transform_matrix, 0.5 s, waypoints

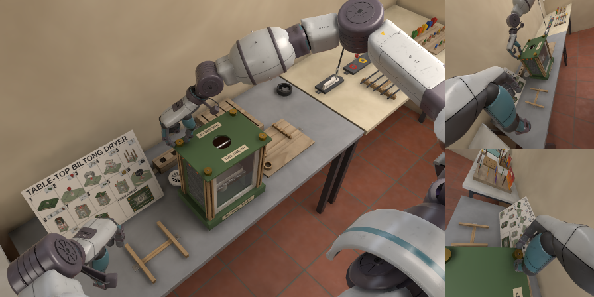R 760 122 301, -1 -1 -100, 50 87 -1, 16, tips 18 32 153, 28 81 155, 9 56 87. L 457 520 439, 0 0 -100, -70 71 0, 77, tips 21 -9 154, 30 -106 155, 6 -107 154. Base. Camera 11 572 1241, 50 -43 -75, -65 -76 0
right matrix: -0.866 0.501 -0.008 0.760 0.501 0.866 -0.008 0.122 0.003 -0.011 -1.000 0.301; gripper: 0.016; thumb: 0.018 0.032 0.153; index: 0.028 0.081 0.155; middle: 0.009 0.056 0.087
left matrix: -0.712 -0.703 0.001 0.457 -0.703 0.712 0.001 0.520 -0.001 0.000 -1.000 0.439; gripper: 0.077; thumb: 0.021 -0.009 0.154; index: 0.030 -0.106 0.155; middle: 0.006 -0.107 0.154
base: 0.000 0.000 0.000

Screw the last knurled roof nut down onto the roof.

right matrix: -0.865 0.501 -0.009 0.761 0.501 0.865 -0.009 0.123 0.003 -0.012 -1.000 0.300; gripper: 0.000; thumb: 0.009 0.049 0.152; index: 0.036 0.063 0.152
left matrix: -0.705 -0.709 -0.003 0.457 -0.709 0.705 0.004 0.520 -0.001 0.005 -1.000 0.439
